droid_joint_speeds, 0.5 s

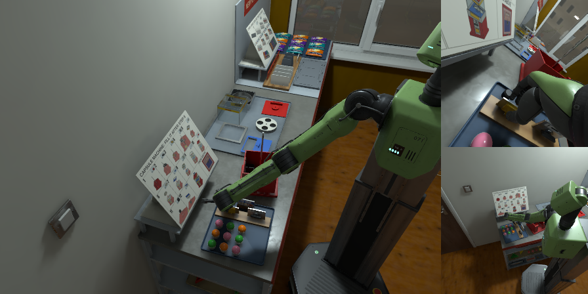R joints 24 30 45 -102 134, 359 -512 60, -5 -2 -100, -91 -42 5, 26, tips 15 26 125, 23 67 126, 6 67 126, -10 40 66. Torso joints 867. Base. Camera 1016 53 1210, -55 -50 -67, -66 75 -2

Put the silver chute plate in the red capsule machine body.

[0.02, -0.01, -0.09, 0.08, 0.00, 0.80, 0.000, 0.010, 0.000, 0.000, -0.012, 0.000, 0.000, -0.010, 0.000, 0.000, 0.000, 0.000, 0.000, 0.000, 0.000, 0.000]
